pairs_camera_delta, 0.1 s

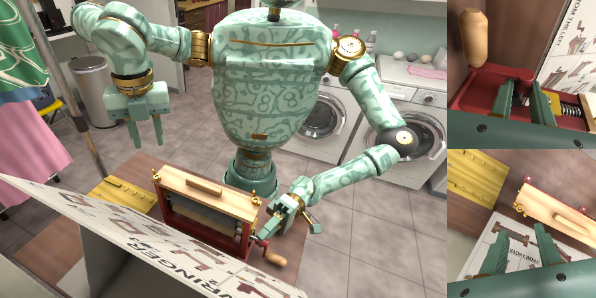R -162 -19 498, -1 77 64, 97 -15 20, 36. L 95 225 577, -71 47 -52, -1 -74 -67, 22. Base. Camera 619, 1 -77 -64

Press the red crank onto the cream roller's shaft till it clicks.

R: position x=-5 y=-2 z=+2 rotation rx=-0.1 ry=+0.1 rz=-0.2 | L: position x=-14 y=-5 z=+6 rotation rx=+0.2 ry=+1.6 rz=+1.2 grip=-22 | base forward=+0 left=+0 turn_left=+0.0
